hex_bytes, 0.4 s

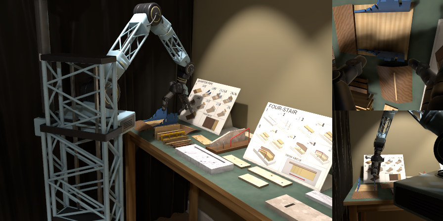R 47 548 2199, -28 96 1, 84 24 49, 95, tips 0 -60 176, 30 122 159, 0 57 178, -30 125 157. Camera 1505, 0 25 97, 100 -1 0

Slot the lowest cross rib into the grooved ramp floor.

6B175E7ED7C27F97F7435800778800800800800800881801800800800
